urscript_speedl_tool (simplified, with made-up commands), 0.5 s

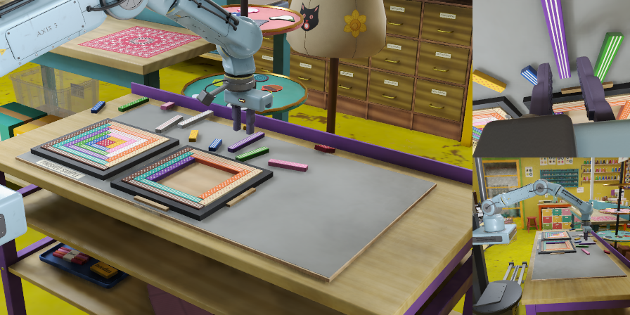R 2 579 1459, 0 100 0, 78 0 -62, 25. Base. Camera 1352, 0 41 91, 100 1 0

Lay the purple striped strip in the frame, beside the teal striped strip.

speedl(in_tool([0.018, 0.002, 0.004, 0.00, 0.00, 0.00]), a=5)
rq_move(166)
set_base([0.000, 0.000, 0.000])
